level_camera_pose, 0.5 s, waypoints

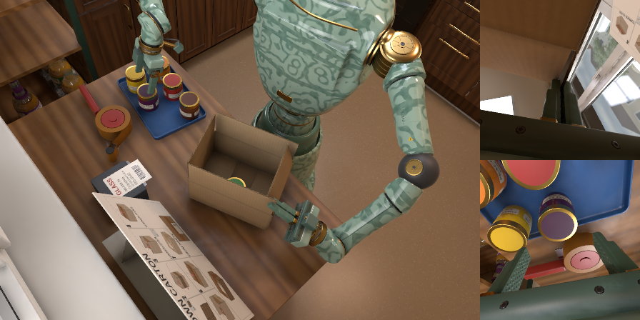R -216 921 829, -23 97 -12, 49 0 -87, 88. L 167 871 394, -83 -43 35, -39 0 -92, 2. Base. Camera 1054, 8 86 51, 100 -9 0
R446730457477597488549500413088 L542718348417457535461500408002 B500500500

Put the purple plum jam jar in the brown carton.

R446750457477597488551501414088 L542718349417457536460500408000
